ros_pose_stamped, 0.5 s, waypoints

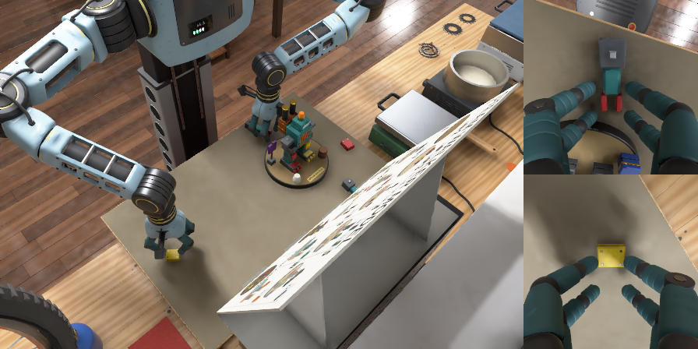R 404 -372 907, 0 0 -100, -65 -76 0, 26, tips 19 -21 131, 19 21 131, -19 21 131, -19 -21 131. L 285 35 896, 0 0 -100, -27 96 0, 30, tips 19 23 131, 19 -24 131, -19 -23 131, -19 23 131. Base. Camera 853 -526 1796, -42 40 -81, 67 74 2
right_pose: {position: {x: 0.4043, y: -0.3723, z: 0.9074}, orientation: {x: -0.939, y: 0.343, z: 0.000, w: 0.002}}
right_gripper: {position: 0.0256}
right_thumb: {thumb_x: 0.0187, thumb_y: -0.0205, thumb_z: 0.1314}
right_index: {index_x: 0.0186, index_y: 0.0213, index_z: 0.1310}
right_middle: {middle_x: -0.0186, middle_y: 0.0205, middle_z: 0.1309}
right_ring: {ring_x: -0.0186, ring_y: -0.0207, ring_z: 0.1310}
left_pose: {position: {x: 0.2845, y: 0.0349, z: 0.8959}, orientation: {x: -0.137, y: 0.991, z: -0.001, w: 0.000}}
left_gripper: {position: 0.0301}
left_thumb: {thumb_x: 0.0189, thumb_y: 0.0227, thumb_z: 0.1308}
left_index: {index_x: 0.0186, index_y: -0.0236, index_z: 0.1310}
left_middle: {middle_x: -0.0186, middle_y: -0.0234, middle_z: 0.1310}
left_ring: {ring_x: -0.0186, ring_y: 0.0234, ring_z: 0.1309}
base: {forward: 0.0000, left: 0.0000, turn_left: 0.000}

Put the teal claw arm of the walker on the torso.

right_pose: {position: {x: 0.4043, y: -0.3723, z: 0.9075}, orientation: {x: -0.939, y: 0.343, z: 0.000, w: 0.002}}
right_gripper: {position: 0.0257}
right_index: {index_x: 0.0186, index_y: 0.0216, index_z: 0.1309}
right_middle: {middle_x: -0.0186, middle_y: 0.0207, middle_z: 0.1310}
right_ring: {ring_x: -0.0186, ring_y: -0.0206, ring_z: 0.1310}
left_pose: {position: {x: 0.2846, y: 0.0347, z: 0.8922}, orientation: {x: -0.137, y: 0.991, z: -0.002, w: 0.000}}
left_gripper: {position: 0.0090}
left_thumb: {thumb_x: 0.0189, thumb_y: 0.0117, thumb_z: 0.1308}
left_index: {index_x: 0.0186, index_y: -0.0115, index_z: 0.1310}
left_middle: {middle_x: -0.0186, middle_y: -0.0114, middle_z: 0.1310}
left_ring: {ring_x: -0.0186, ring_y: 0.0124, ring_z: 0.1309}
base: {forward: -0.0001, left: 0.0000, turn_left: 0.000}
